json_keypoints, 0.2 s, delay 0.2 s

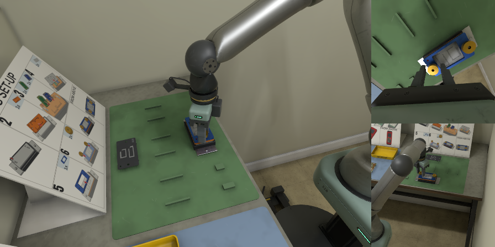R 457 -196 50, 0 0 -100, -50 -87 0, 35. Camera 596 238 498, -15 -73 -67, -97 26 -6
{"arm": {"points": [456.9, -196.2, 170.0, 470.6, -172.1, 50.0, 443.2, -220.2, 50.0]}}

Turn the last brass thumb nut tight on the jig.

{"arm": {"points": [456.9, -196.0, 169.9, 472.0, -187.6, 49.9, 442.0, -204.2, 49.9]}}
